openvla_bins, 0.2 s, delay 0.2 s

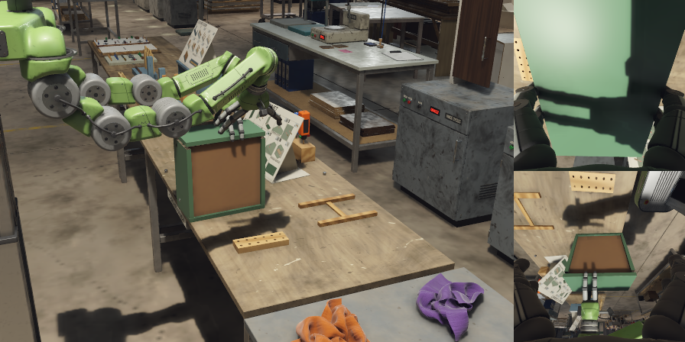R -28 -142 1836, -17 69 71, -92 16 -37, 126, tips 19 -99 129, 18 99 131, -18 99 131, -18 -99 131. L -105 -141 2132, -1 93 38, -40 -35 85, 126, tips 19 86 138, 18 -86 138, -18 -86 138, -18 87 138. Base. Camera 988, 0 -92 -39

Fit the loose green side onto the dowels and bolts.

128 128 128 128 128 128 255 128 128 128 128 128 128 128 128 128 128 128 128 128 129 128 128 128 128 255 128 128 128 128 128 128 128 128 128 128 128 128 128 128 128
